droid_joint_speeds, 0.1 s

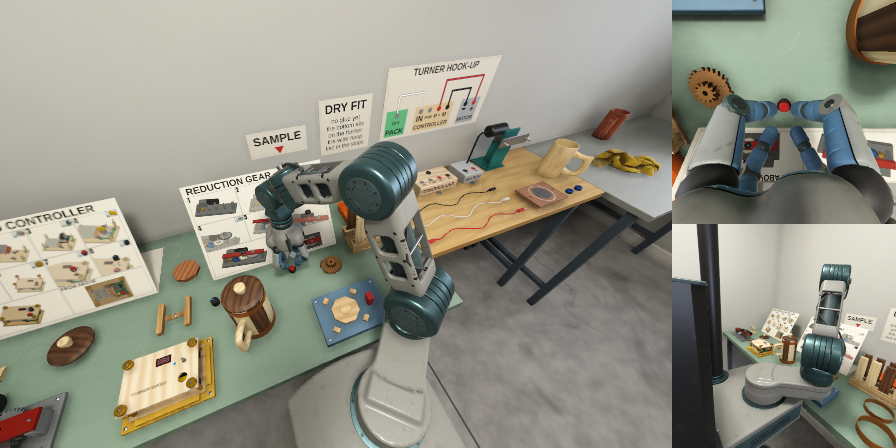R joints 42 -76 20 105 0 54 -12, 500 96 71, 0 0 -100, 70 71 0, 32, tips 0 -25 157, 25 0 157, 0 25 157, -25 0 157. Torso joints 575. Base. Camera 15 133 698, 65 -26 -71, -37 -93 0

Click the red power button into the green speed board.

[0.01, -0.01, 0.15, 0.06, 0.00, -0.21, 0.00, 0.80, 0.000, 0.000, 0.000, 0.000, 0.000, 0.000, 0.000, 0.000, 0.000, 0.000, 0.000, 0.000, -0.001, 0.000, 0.000, 0.00]
